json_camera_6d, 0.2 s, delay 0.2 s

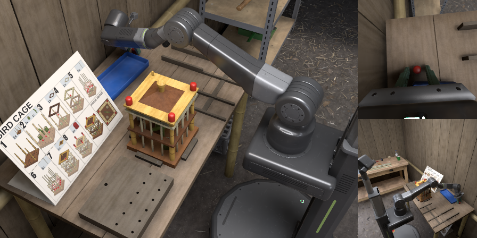R -199 -302 1738, 18 33 93, 89 34 -30, 42. Base. Camera 1081, 0 -67 -75
{"arm": {"position": [-0.199, -0.302, 1.738], "rotation": [0.415, -0.879, 0.236, 0.892, 0.342, -0.297], "gripper": 0.042}, "base": [0.000, 0.000, 0.000]}

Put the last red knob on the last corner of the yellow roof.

{"arm": {"position": [-0.198, -0.302, 1.738], "rotation": [0.415, -0.879, 0.237, 0.892, 0.340, -0.299], "gripper": 0.000}, "base": [0.000, 0.000, 0.000]}
